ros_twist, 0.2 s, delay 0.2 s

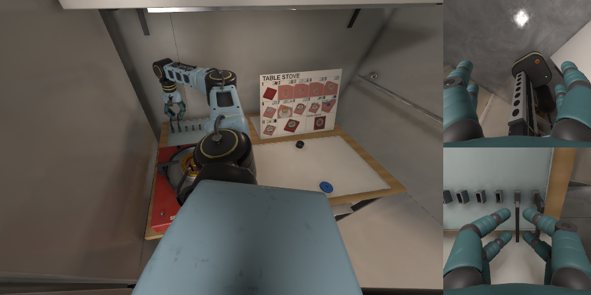R 363 -682 943, 0 0 -100, 96 29 0, 15, tips 19 -16 131, 19 15 131, -19 16 131, -19 -15 131. L 156 458 1133, -5 7 -100, 83 -55 -8, 112, tips 19 66 131, 19 -66 131, -19 -66 131, -19 66 131. Base. Head -83 48. Camera 60 -79 1395, 8 -67 -74, -99 -12 0

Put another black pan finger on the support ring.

right_twist: {linear: {x: 0.002, y: 0.003, z: -0.008}, angular: {x: 0.00, y: 0.00, z: 0.00}}
right_gripper: {position: 0.015}
right_thumb: {thumb_x: 0.000, thumb_y: 0.000, thumb_z: 0.000}
right_index: {index_x: 0.000, index_y: 0.000, index_z: 0.000}
right_middle: {middle_x: 0.000, middle_y: 0.000, middle_z: 0.000}
right_ring: {ring_x: 0.000, ring_y: 0.000, ring_z: 0.000}
left_twist: {linear: {x: 0.000, y: 0.000, z: 0.000}, angular: {x: 0.00, y: 0.00, z: 0.00}}
left_gripper: {position: 0.112}
left_thumb: {thumb_x: 0.000, thumb_y: 0.000, thumb_z: 0.000}
left_index: {index_x: 0.000, index_y: 0.000, index_z: 0.000}
left_middle: {middle_x: 0.000, middle_y: 0.000, middle_z: 0.000}
left_ring: {ring_x: 0.000, ring_y: 0.000, ring_z: 0.000}
cmd_vel: {linear: {x: 0.000, y: 0.000}, angular: {z: 0.00}}
head: {pan: 0.00, tilt: 0.00}
